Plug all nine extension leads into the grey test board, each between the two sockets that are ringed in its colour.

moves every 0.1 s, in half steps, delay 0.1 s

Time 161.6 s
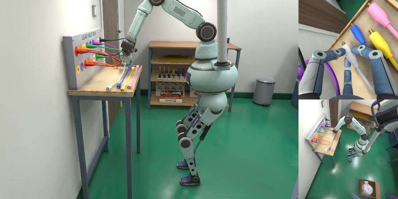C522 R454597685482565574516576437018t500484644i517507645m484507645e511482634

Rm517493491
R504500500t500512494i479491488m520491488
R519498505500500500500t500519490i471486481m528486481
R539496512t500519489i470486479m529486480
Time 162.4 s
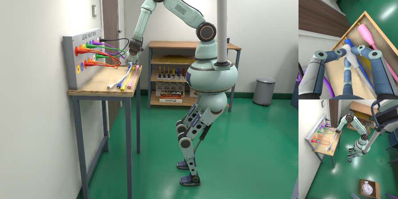C522 R467596688481565574517576437016t500486643i516506645m485506644e515477636

R524440490509474490500
R510422483512464487500
R497420477512458487500
R486426476512456487500
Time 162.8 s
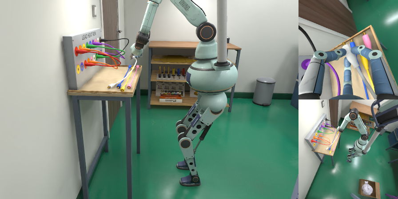C522 R471582686469562572536578449016t500486643i516506645m485506644e525465635

R478436477512456487500
R471442477512456487500
R468448479513456488500
R461452479513454488500
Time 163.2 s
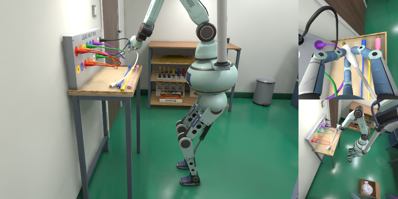C522 R465568680452560565558577472016t500486643i516506645m485506644e537455634

R456460481513456490500
R448462482515456490500
R442468485518456491500
R436472487518456491500
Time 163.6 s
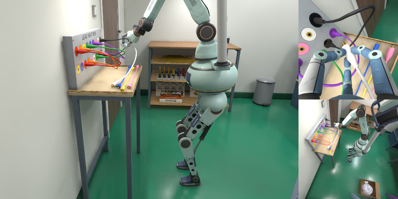C522 R454559676438558553569573502016t500486643i516506645m485506644e543451634

R433478495517456493500
R425482502517456493500
R418490512519456492500
R412494518519458494500
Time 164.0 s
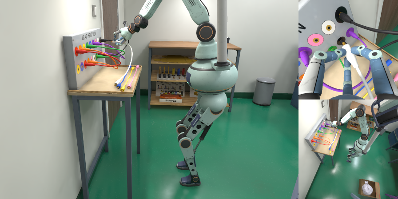C522 R439555675426556538567566533016t500486643i516506645m485506644e541453637

R417498519514468497500
R431500511508480499500
R461500505504492500500
hold
